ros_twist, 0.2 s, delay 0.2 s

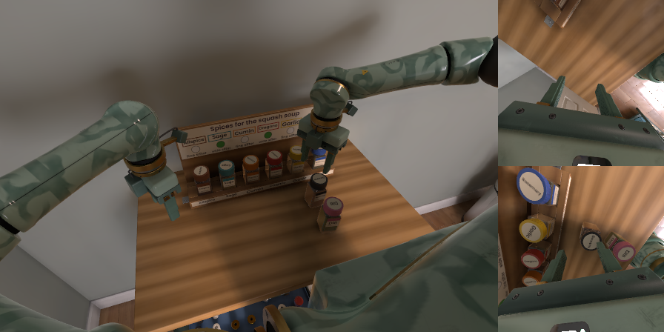R 484 -90 146, 0 1 -100, -87 -49 0, 58. L 437 297 172, 1 0 -100, -88 -47 -1, 58. Base. Camera 60 209 609, 70 -19 -69, -28 -96 -2

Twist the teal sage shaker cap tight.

right_twist: {linear: {x: 0.000, y: 0.000, z: 0.000}, angular: {x: 0.00, y: 0.00, z: 0.00}}
right_gripper: {position: 0.058}
left_twist: {linear: {x: 0.001, y: -0.002, z: -0.002}, angular: {x: -0.01, y: 0.03, z: 0.01}}
left_gripper: {position: 0.058}
cmd_vel: {linear: {x: 0.000, y: 0.000}, angular: {z: 0.00}}
